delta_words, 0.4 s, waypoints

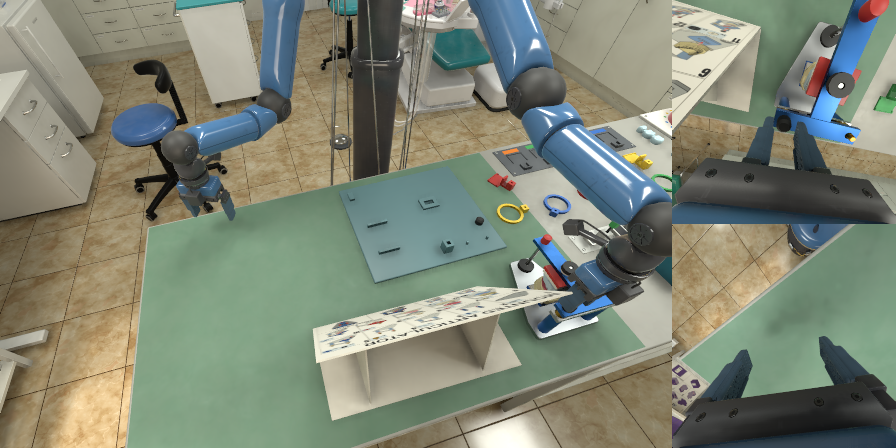R -366 679 586, 0 100 0, 99 0 -15, 94. L 436 603 275, -1 100 0, 95 1 31, 30. Base. Camera 761, -3 79 62, 100 4 0

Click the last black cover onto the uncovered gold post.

R right 0 L left 24 up 11 away 133 tipnear 15 tipright 4 open 5 B500500500
